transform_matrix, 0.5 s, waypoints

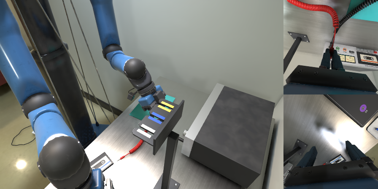R 549 -353 133, 6 0 -100, -68 -73 -4, 94. L 555 11 123, 60 0 -80, 0 100 0, 11. Camera 754 -402 653, -44 60 -67, 82 58 -2
right matrix: 0.726 -0.684 0.063 0.549 -0.686 -0.728 0.002 -0.353 0.044 -0.045 -0.998 0.133; gripper: 0.094
left matrix: -0.796 -0.003 0.605 0.555 -0.002 1.000 0.003 0.011 -0.605 0.001 -0.796 0.123; gripper: 0.011

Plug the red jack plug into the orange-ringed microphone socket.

right matrix: 0.726 -0.684 0.063 0.550 -0.686 -0.728 0.002 -0.353 0.044 -0.045 -0.998 0.133
left matrix: -0.951 -0.013 0.308 0.564 -0.012 1.000 0.005 0.066 -0.308 0.001 -0.951 0.075; gripper: 0.000
